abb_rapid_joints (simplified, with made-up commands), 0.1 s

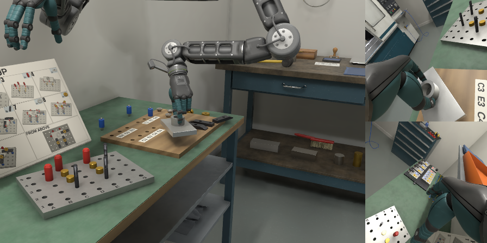R joints 47 7 -38 89 12 -93 37, 634 -48 370, 0 0 -100, 100 0 0, 96, tips 15 -12 123, 21 106 124, 4 106 125, -13 107 122. L joints 17 37 -88 122 -13 -107 120, 240 122 93, -1 1 -100, -80 -60 0, 23, tips 15 -20 124, 15 -72 125, 7 -44 67, -10 -40 59. Torso joints 553. Base. Camera 1303 565 471, -88 -35 -32, -38 93 1
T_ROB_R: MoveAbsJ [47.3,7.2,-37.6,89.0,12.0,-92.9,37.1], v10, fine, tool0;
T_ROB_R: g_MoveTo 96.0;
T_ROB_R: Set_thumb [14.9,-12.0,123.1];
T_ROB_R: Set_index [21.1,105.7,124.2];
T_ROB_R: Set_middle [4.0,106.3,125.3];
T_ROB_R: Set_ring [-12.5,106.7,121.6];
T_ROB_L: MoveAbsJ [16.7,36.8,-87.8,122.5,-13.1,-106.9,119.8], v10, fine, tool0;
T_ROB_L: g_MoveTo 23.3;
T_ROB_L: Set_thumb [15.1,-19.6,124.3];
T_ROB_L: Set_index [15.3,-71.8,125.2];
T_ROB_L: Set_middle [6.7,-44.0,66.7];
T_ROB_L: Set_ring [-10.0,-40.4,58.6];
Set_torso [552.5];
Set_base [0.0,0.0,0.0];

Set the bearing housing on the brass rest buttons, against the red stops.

T_ROB_L: MoveAbsJ [22.9,36.5,-87.3,123.6,-9.3,-103.8,111.3], v300, fine, tool0;
T_ROB_L: g_MoveTo 8.6;
T_ROB_L: Set_thumb [17.1,-46.5,117.3];
T_ROB_L: Set_index [18.6,-46.2,117.4];
T_ROB_L: Set_middle [6.7,-44.0,63.7];
T_ROB_L: Set_ring [-9.9,-41.1,57.2];
